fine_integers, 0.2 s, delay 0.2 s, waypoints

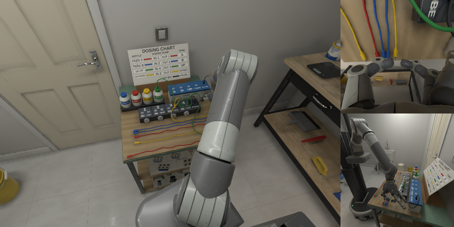R 519 -484 822, -3 -16 -99, 94 -33 2, 15, tips 0 -20 157, 30 124 157, 0 18 160, -30 124 157. Base. Head -28 50. Camera 8 121 1665, 57 -30 -77, -46 -89 0
51867,-48386,82173,24682,17508,-1769,1532,0,-2034,15744,3034,12398,15737,0,1828,15983,-3034,12444,15686,0,0,0,-4804,8779

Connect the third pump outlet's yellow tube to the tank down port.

51974,-47973,81837,24683,17526,-1700,1515,0,-2020,15749,3034,12428,15692,0,1870,15997,-3034,12417,15684,0,0,-8,-4760,8786
